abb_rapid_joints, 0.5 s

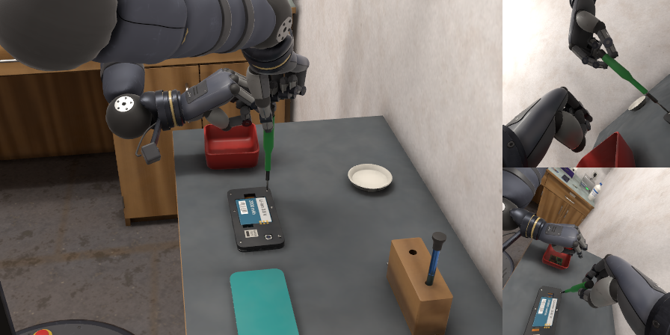R joints 69 36 -98 97 85 -36 -29, 475 -41 1020, 5 0 -100, 11 99 1, 1, tips 15 36 124, 16 61 125, 7 45 63, -10 43 56, -22 42 51. L joints 16 18 -82 80 -79 -88 106, 464 77 961, 83 26 -49, -51 2 -86, 0, tips 21 -44 81, 17 -48 124, 6 -44 74, -10 -40 66, -23 -38 60. Torso joints 920. Base. Camera 509 -868 1489, -6 83 -56, 100 7 -1
T_ROB_R: MoveAbsJ [68.7,36.3,-98.2,96.7,84.8,-36.2,-28.8], vmax, fine, tool0;
T_ROB_R: g_MoveTo 1.3;
T_ROB_R: Set_thumb [15.2,36.5,124.3];
T_ROB_R: Set_index [15.8,60.9,124.7];
T_ROB_R: Set_middle [6.7,44.7,63.0];
T_ROB_R: Set_ring [-9.8,43.1,56.1];
T_ROB_R: Set_little [-21.8,41.5,50.9];
T_ROB_L: MoveAbsJ [15.8,17.6,-81.7,79.8,-78.8,-87.9,105.9], vmax, fine, tool0;
T_ROB_L: g_MoveTo 0.0;
T_ROB_L: Set_thumb [21.1,-44.0,80.6];
T_ROB_L: Set_index [17.2,-47.9,124.4];
T_ROB_L: Set_middle [6.1,-43.7,74.1];
T_ROB_L: Set_ring [-10.2,-40.4,66.4];
T_ROB_L: Set_little [-22.6,-38.3,60.1];
Set_torso [920.1];
Set_base [0.0,0.0,0.0];

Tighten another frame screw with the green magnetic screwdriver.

T_ROB_R: MoveAbsJ [58.9,37.9,-89.9,106.3,44.0,-44.3,22.9], vmax, fine, tool0;
T_ROB_R: g_MoveTo 0.0;
T_ROB_R: Set_thumb [18.5,55.4,117.2];
T_ROB_R: Set_index [18.5,43.5,118.2];
T_ROB_R: Set_middle [6.7,44.8,63.1];
T_ROB_R: Set_ring [-10.0,42.4,55.7];
T_ROB_R: Set_little [-21.2,40.8,51.5];
T_ROB_L: MoveAbsJ [15.8,17.6,-81.6,79.8,-78.8,-87.8,105.9], vmax, fine, tool0;
T_ROB_L: Set_thumb [21.1,-43.9,80.6];
T_ROB_L: Set_index [16.8,-47.8,125.0];
T_ROB_L: Set_middle [5.9,-43.9,74.8];
T_ROB_L: Set_ring [-9.9,-40.3,66.1];
T_ROB_L: Set_little [-22.6,-38.4,60.0];
Set_base [0.2,-0.1,0.0];
